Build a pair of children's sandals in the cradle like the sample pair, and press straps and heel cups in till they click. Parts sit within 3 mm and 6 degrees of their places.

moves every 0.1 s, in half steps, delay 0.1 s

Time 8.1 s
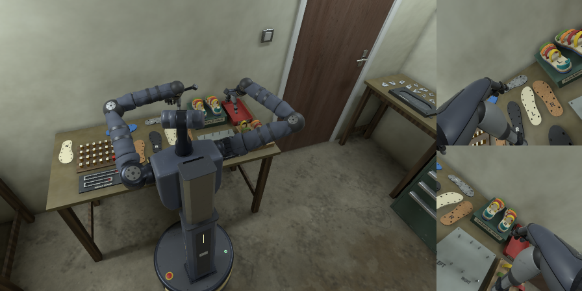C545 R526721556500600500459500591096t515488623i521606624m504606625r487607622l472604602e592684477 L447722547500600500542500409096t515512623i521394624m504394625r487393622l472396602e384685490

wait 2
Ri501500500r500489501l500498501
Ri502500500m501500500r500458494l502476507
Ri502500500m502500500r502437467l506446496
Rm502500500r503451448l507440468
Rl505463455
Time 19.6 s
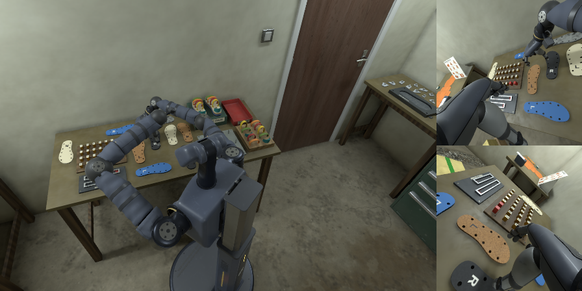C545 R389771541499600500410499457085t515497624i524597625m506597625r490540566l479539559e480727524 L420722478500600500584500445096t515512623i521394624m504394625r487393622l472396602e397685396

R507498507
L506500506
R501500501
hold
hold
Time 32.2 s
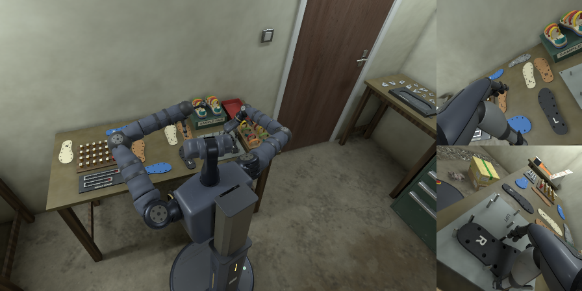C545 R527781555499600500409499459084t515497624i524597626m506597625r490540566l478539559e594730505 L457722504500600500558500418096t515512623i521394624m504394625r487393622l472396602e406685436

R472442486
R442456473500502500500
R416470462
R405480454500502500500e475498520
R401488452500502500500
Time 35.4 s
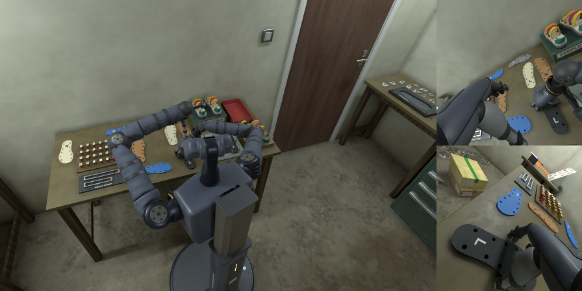C545 R460792522499600499406498465084t515497624i524597626m506596625r490540566l478539559e560740520 L457722504500600500558500418096t515512623i521394624m504394625r487393622l472396602e406685436

Rt500513500i500489500m500488500
hold
Rt500513500i500490500m500488500
Rt499500500i500490500m500501500
Ri500494500
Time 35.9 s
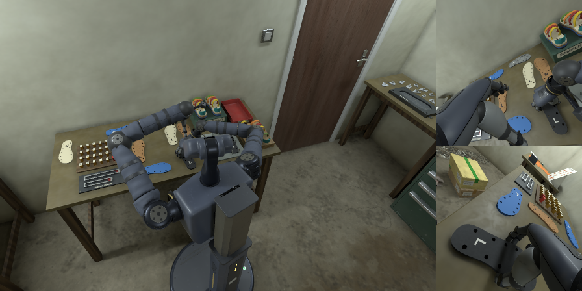C545 R460791522499600499406499465066t515504624i524583626m506588626r490540566l478539559e559740520 L457722504500600500558500418096t515512623i521394624m504394625r487393622l472396602e406685436

Rt500507500i499501499m500497499r500500499
Rt501514500i499500499m500494499r500500497l500500498
R501500501t501519500i499497500m500492499l501500497
R500492500i499495500r500500497
R499480499t501517499i499493500m500491499r500500497l501501497
R499464499t501515499r500500497
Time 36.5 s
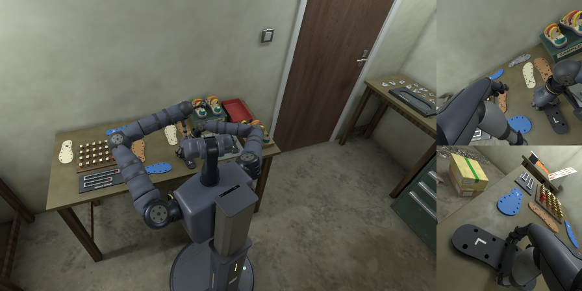C545 R460791522499600499406499465063t515508625i523585625m506587625r490540562l479539556e560740520 L457722504500600500558500418096t515512623i521394624m504394625r487393622l472396602e406685436

R500450500r500500497l500500498
R500442500t500514499i500493500r500500497l500500498
R501444501
R509454506r500501498l500501498
R521466513500502500500
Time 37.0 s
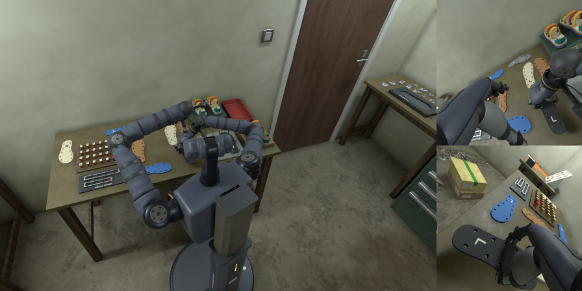C545 R460778523499600499406499465062t515508625i524584626m506587625r491540558l479540553e560735521 L457722504500600500558500418096t515512623i521394624m504394625r487393622l472396602e406685436

R538474521
R551480528500504500500r499501499l500501499e544482490
R567486538500506500500
R579492545499506499500
R586496549499504499500r500501499
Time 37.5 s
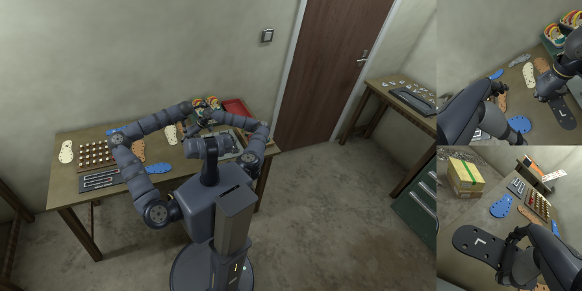C545 R473772530499600500405498469062t515508625i524584626m506587625r490542557l478542551e573732518 L457722504500600500558500418096t515512623i521394624m504394625r487393622l472396602e406685436

R585500551500504500500
R581504546501506499500
R569504541501506499500
R555508532
R541512524500502500500
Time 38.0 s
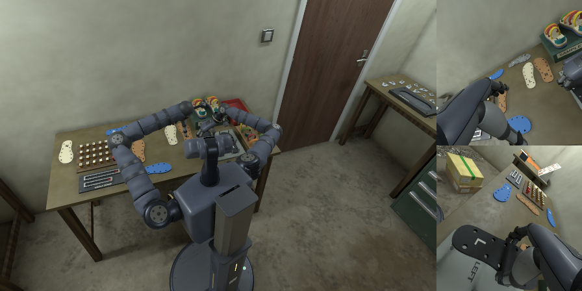C545 R494773542499600500404499473062t515508625i524584626m506587625r490542556l478542551e585731512 L457722504500600500558500418096t515512623i521394624m504394625r487393622l472396602e406685436

R524520513
R509524506
R501516501
hold
hold
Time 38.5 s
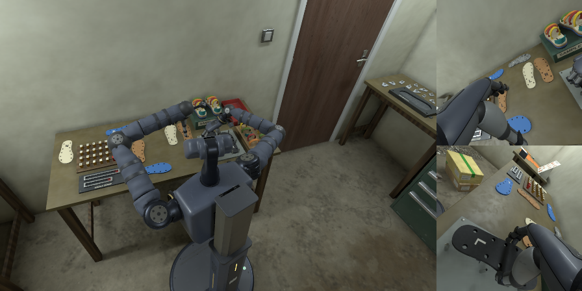C545 R498778545499600500404499474062t515508625i524584626m506587625r490542556l478542551e586732510 L457722504500600500558500418096t515512623i521394624m504394625r487393622l472396602e406685436

hold
hold
R499506499
R499512499
R499518499
R500520500e499498501
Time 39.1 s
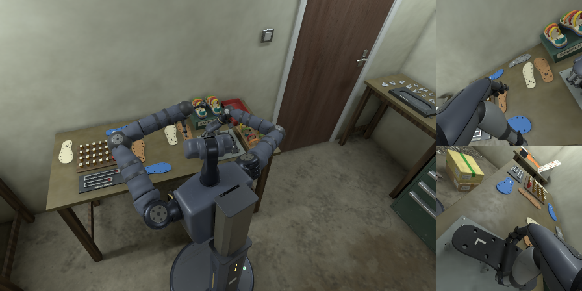C545 R498780545499600500404499474062t515508625i524584626m506587625r490542556l478542551e586732510 L457722504500600500558500418096t515512623i521394624m504394625r487393622l472396602e406685436

R500526500
R500528500
R500528497
R500522500
R500516500
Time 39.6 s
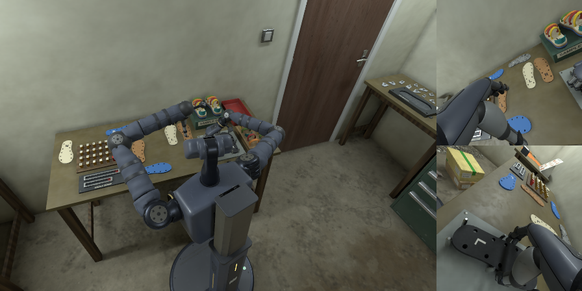C545 R498787545499600500404499474062t515508625i524584626m506587625r490542556l478542551e586733510 L457722504500600500558500418096t515512623i521394624m504394625r487393622l472396602e406685436

R499510499
R499504499
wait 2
Rt500507500i500497500m500496500
Rt500499500i500499500m500499500
Rt500498500i500502500m500501500
Rt500498500i500503500m500503500
Rt500497500i500504500m500504500
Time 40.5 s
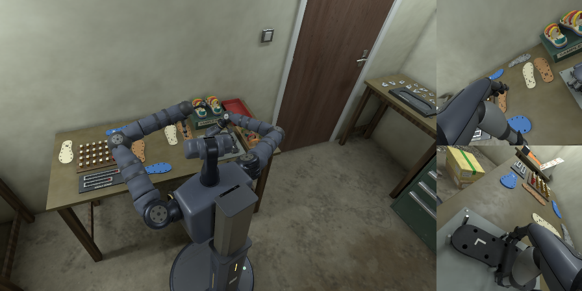C545 R498788545499600500404499474067t515505624i524585626m506588625r490542556l478542551e586734510 L457722504500600500558500418096t515512623i521394624m504394625r487393622l472396602e406685436

Rt500493500i500509500m500508500r500499502l500499501
Rt500492500i500510500m500507500r500497503l500500503
Rr500499506l500499503
Rt500498500r500499504l501498506
Rr500500503
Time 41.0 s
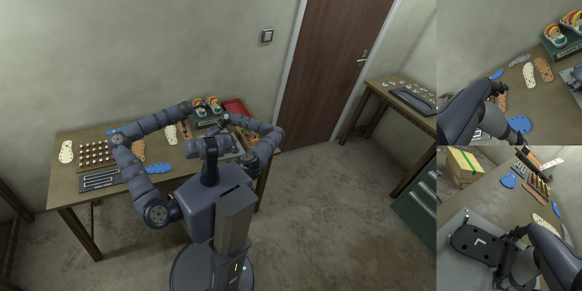C545 R498788545499600500404499474085t515496624i524596626m507597625r490540561l478540555e586734510 L457722504500600500558500418096t515512623i521394624m504394625r487393622l472396602e406685436

Rr500500502l500500503
Rr500500502l500500502
Rr500500502
Rr500500502
Rr500500502
hold
R500486500 L490500493500502500500
R500462500 L472504477500506500500
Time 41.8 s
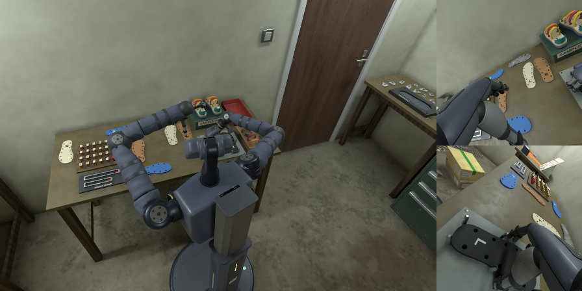C545 R498788545499600500404499474085t515496624i524597626m507597625r490540566l478539559e586734510 L457722504500600500558500418096t515512623i521394624m504394625r487393622l472396602e405685436

R497444497500502500500 L450508462500510500500
R490436493500506500500 L430510448500514500500
R479442485500512500500 L419512442500516500500
R460456475499522499500 L416514440500516500500e419528417
R445470465499530499500 L416514440500516500500e425530408
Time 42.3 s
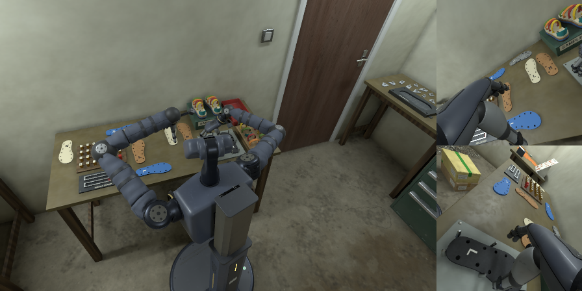C545 R495774543499600500402499480085t515496624i524597626m507597625r490540566l478539559e586730511 L441724492500600500548500412096t515512623i521394624m504394625r487393622l472396602e386691420

R435480461500536500500 L415514438499518499500e432536404
R433486459501538501500 L416514437499518499500e439542400
R433490459500538500500 L418514438500516500500e449544398
R435494458500536500500 L418512438499516501500e459542394
R433496459500538500500 L416514440499518501500e468540390
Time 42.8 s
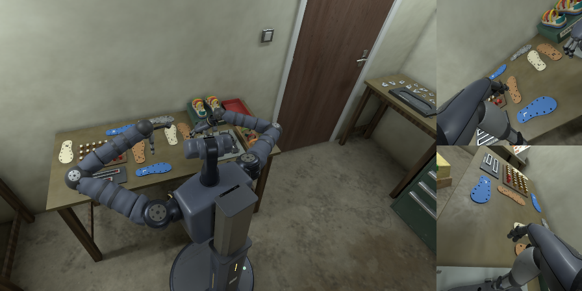C545 R478770532500600500401500513085t515496624i524597626m506597625r490540566l478539559e578730515 L419728476500600500534500406096t515512623i521394624m504394625r487393622l472396602e371702393

R433498459499538501500 L416514440500518500500
R432498458499538501500 L416514440500516500500
R433500459500538500500e424502526 L416514440500516500500
R433500459500538500500e417500524 L416514440500518500500
R435500458500538500500e407502520 L416518440500518500500
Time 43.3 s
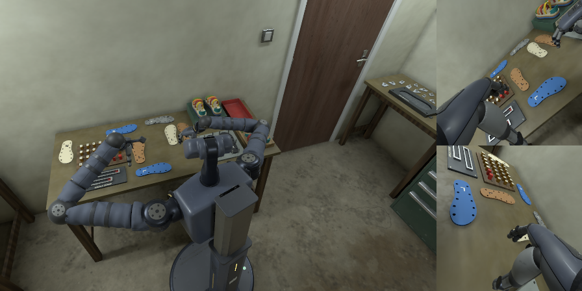C545 R460770522500600500411500545085t515496624i524597626m506597625r490540566l478539559e560730522 L396732460500600501518501402096t515512623i521394624m504394625r487393622l472396602e368713364

R435500458500536500500e401504515 L418522441499516501500
R433500459500536500500e395500509 L422528442499516501500
R433500459501538501500 L425534445500516500500
R433502459501538501500 L440538455500512500500
R433502459500536500500 L462540470500508500500
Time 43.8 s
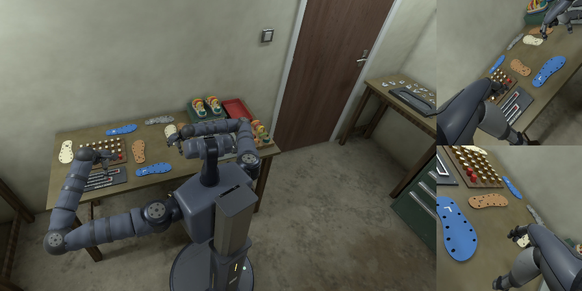C545 R443770511499600501431499573085t515496624i524597626m506597625r490540566l478539559e532731523 L375739444500600500503500400096t515512623i521394624m504394625r487393622l472396602e373719344

R435504461500536500500 L482532487
R435506461500538500500 L494516497499502501500
R436510459500536500500e397500462
R436512459500534500500e405484459
R446516466500530500500e422476462
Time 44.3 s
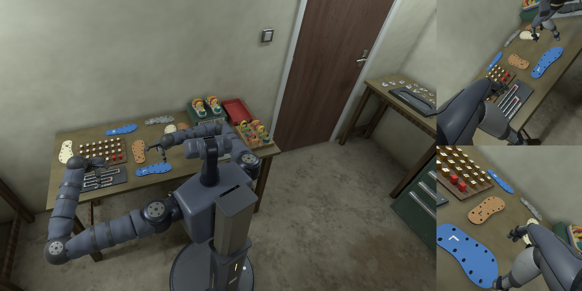C545 R425771500500600501459499591085t515496624i524597626m506597625r490540566l478539559e503730515 L372744442500600500500500400096t515512623i521394624m504394625r487393622l472396602e374720342

R460522475500524500500
R477520486500514500500
R491510494
hold
hold
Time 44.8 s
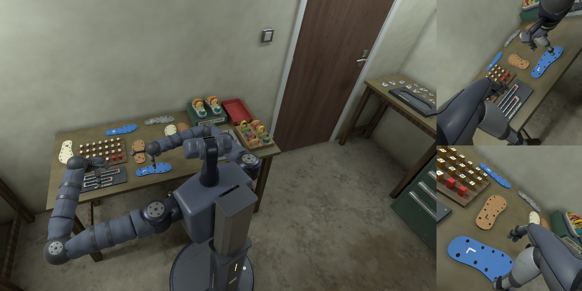C545 R417775495500600501473499596085t515496624i524597626m506597625r490540566l478539559e495730510 L372744442500600500500500400096t515512623i521394624m504394625r487393622l472396602e374720342

hold
R500516500
R501534499500502500500
R501550499 L500500500
R499554499500500503500
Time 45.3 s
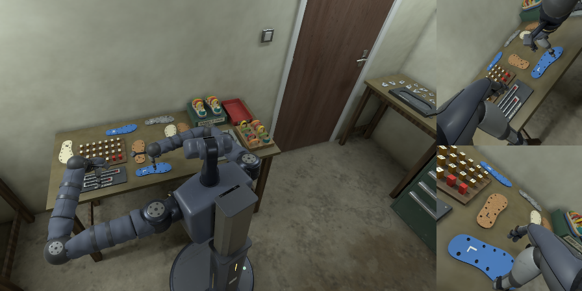C545 R418780495500600501474499597085t515496624i524597626m506597625r490540566l478539559e495734509 L372744442500600500500500400096t515512623i521394624m504394625r487393622l472396602e374720342

R499552499
R500542500
R500528500
R501518499
R501508499
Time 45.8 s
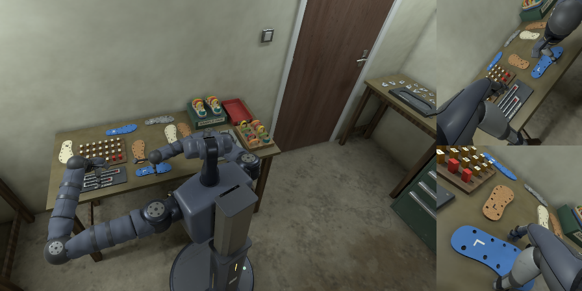C545 R417791495499600501474499596085t515496624i524597626m506597625r490540566l478539559e496739509 L372744442500600500500500400096t515512623i521394624m504394625r487393622l472396602e374720342

hold
hold
Rt500504500i500497500m500496500
Rt500512500i500489500m500488500
Rm500488500
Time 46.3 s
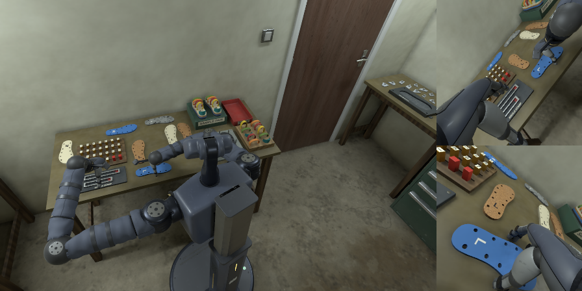C545 R417792495499600501474499596077t515500624i524592626m507593625r490540566l478539559e496739509 L372744441500600500500500400096t515512623i521394624m504394625r487393622l472396602e374720342

Rt500512500i500490500m500488500
Rt500499500i500490500m500501500
Ri500489500m500501500
Rt500505501i499501500m500498500
R500502500t500512500m500496499r500500497l500500498
